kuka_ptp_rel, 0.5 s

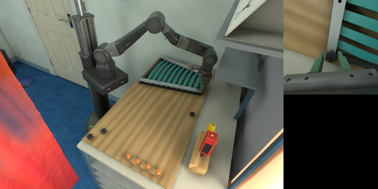R joints -32 62 43 0 75 -11, 682 314 62, 0 0 -100, -68 73 0, 38. Torso joints 484. Base. Camera 1010 -538 745, -53 52 -67, 69 72 1

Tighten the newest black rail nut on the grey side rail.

PTP_REL {A1 0.01, A2 -0.03, A3 0.07, A4 0.01, A5 -0.07, A6 -56.14}
